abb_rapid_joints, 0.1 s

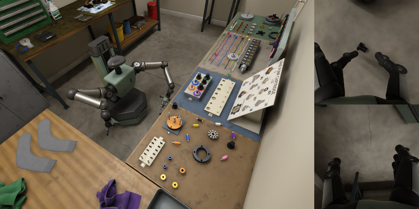R joints 16 131 -13 129 -68 34 36, 324 -455 477, 0 0 -100, 0 100 0, 126, tips 0 -75 145, 23 74 147, 0 74 147, -23 74 147. L joints 71 59 -103 96 -56 17 63, 409 245 133, -22 -47 -86, -49 81 -32, 40, tips 0 30 145, 23 -103 129, 0 -28 147, -23 -103 129. Torso joints 108. Base. Camera 1169 -794 1789, -39 48 -78, 82 57 -6
T_ROB_R: MoveAbsJ [16.4,130.9,-12.6,129.5,-68.1,34.1,35.6], vmax, fine, tool0;
T_ROB_R: g_MoveTo 126.1;
T_ROB_R: Set_thumb [0.0,-75.3,145.1];
T_ROB_R: Set_index [23.0,73.6,146.7];
T_ROB_R: Set_middle [0.0,73.6,146.7];
T_ROB_R: Set_ring [-23.0,73.6,146.7];
T_ROB_L: MoveAbsJ [70.6,58.6,-103.0,96.4,-55.5,17.4,63.0], vmax, fine, tool0;
T_ROB_L: g_MoveTo 40.5;
T_ROB_L: Set_thumb [0.0,29.9,145.2];
T_ROB_L: Set_index [23.0,-103.0,128.8];
T_ROB_L: Set_middle [0.0,-28.3,147.1];
T_ROB_L: Set_ring [-23.0,-102.7,129.2];
Set_torso [107.9];
Set_base [0.0,0.0,0.0];

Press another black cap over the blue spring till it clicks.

T_ROB_L: MoveAbsJ [66.4,58.9,-101.1,93.9,-51.7,20.1,69.2], vmax, fine, tool0;
T_ROB_L: g_MoveTo 40.9;
T_ROB_L: Set_thumb [0.0,30.3,145.1];
T_ROB_L: Set_index [23.0,-102.1,129.2];
T_ROB_L: Set_middle [0.0,-28.4,147.0];
T_ROB_L: Set_ring [-23.0,-102.7,129.4];
